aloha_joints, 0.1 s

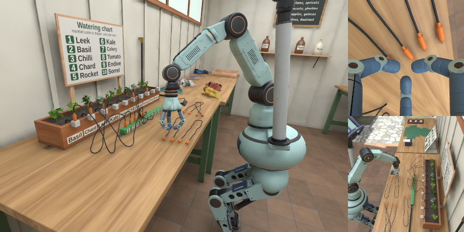R joints -37 22 102 6 47 -92, 342 331 56, -12 15 -98, -56 81 19, 20, tips 0 -18 133, 16 8 132, -16 9 132. Torso joints 186. Base. Camera 59 1074 418, 32 -88 -35, -93 -36 6
[-0.651, 0.391, 1.782, 0.105, 0.826, -1.604, 0.14, 0.000, -0.018, 0.133, 0.016, 0.008, 0.132, -0.016, 0.009, 0.132, 0.186, 0.000, 0.000, 0.000]

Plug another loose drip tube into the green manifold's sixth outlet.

[-0.668, 0.428, 1.778, 0.078, 0.805, -1.639, 0.14, 0.000, -0.018, 0.133, 0.016, 0.008, 0.133, -0.016, 0.008, 0.132, 0.186, 0.000, 0.000, 0.000]
